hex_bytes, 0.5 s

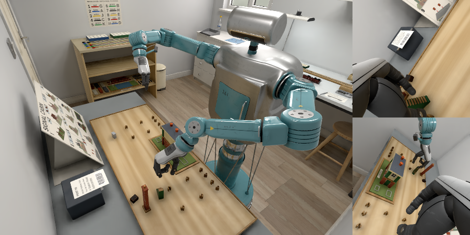R -132 446 864, 0 100 0, 23 0 -97, 12, tips 15 28 124, 15 66 125, 6 44 74. L -13 587 455, 3 100 -7, 95 0 30, 17, tips 15 -24 124, 15 -69 126, 6 -43 74. Base. Camera 680, 2 59 81, 100 -4 0

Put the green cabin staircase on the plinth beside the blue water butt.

800800800800800800DF880080080080080080080080080065569F84F7F86BC801D21800800800800800800800800800800800800
